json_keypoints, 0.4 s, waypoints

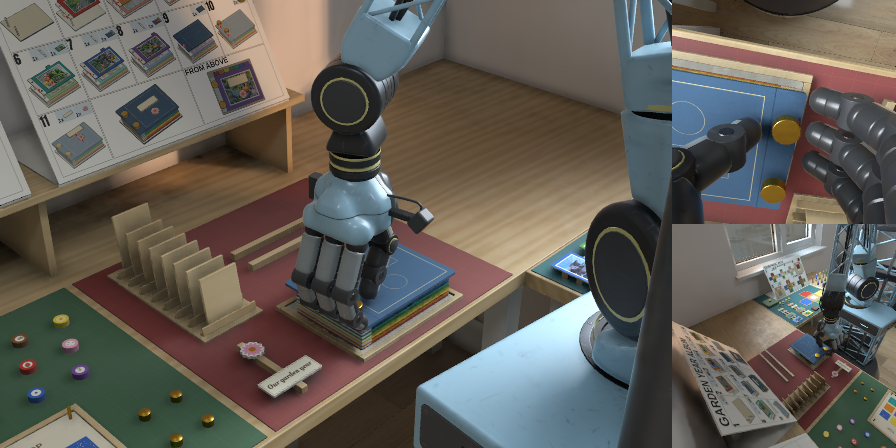R 420 105 72, 0 0 -100, -25 97 0, 36, tips 0 -31 175, 30 29 178, 0 29 178, -30 28 178. Camera -335 735 747, 68 -54 -50, -62 -78 0
{"arm": {"points": [420.0, 105.3, 191.8, 426.6, 77.9, 71.8, 412.8, 132.4, 71.8], "thumb": [0.0, -30.8, 175.5], "index": [30.3, 28.6, 177.8], "middle": [0.0, 28.8, 178.4], "ring": [-30.3, 28.3, 177.9]}}

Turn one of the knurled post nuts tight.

{"arm": {"points": [421.7, 105.8, 191.7, 443.6, 89.1, 71.5, 398.8, 123.6, 71.8], "thumb": [0.0, -30.9, 175.4], "index": [30.3, 28.7, 177.7], "middle": [0.0, 29.6, 178.3]}}
